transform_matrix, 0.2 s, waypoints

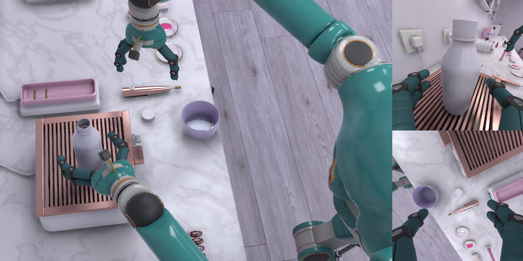R 538 -338 191, -1 1 -100, 92 -39 -1, 110, tips 0 -64 145, 12 63 147, -12 63 146. L 686 -148 157, 44 -85 -28, -88 -47 2, 104, tips 0 62 146, 12 -60 147, -12 -60 147. Camera 609 623 1278, -12 -58 -81, -99 15 4
right matrix: 0.394 0.919 -0.006 0.538 0.919 -0.394 0.010 -0.338 0.006 -0.009 -1.000 0.191; gripper: 0.110; thumb: 0.000 -0.064 0.145; index: 0.012 0.063 0.147; middle: -0.012 0.063 0.146
left matrix: 0.151 -0.883 0.444 0.686 -0.241 -0.469 -0.850 -0.148 0.959 0.021 -0.284 0.157; gripper: 0.104; thumb: 0.000 0.062 0.146; index: 0.012 -0.060 0.147; middle: -0.012 -0.060 0.147

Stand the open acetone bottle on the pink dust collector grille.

right middle: -0.012 0.064 0.147
left matrix: 0.150 -0.883 0.444 0.680 -0.242 -0.469 -0.850 -0.135 0.959 0.020 -0.284 0.161; gripper: 0.105; thumb: 0.000 0.062 0.145; index: 0.012 -0.061 0.147
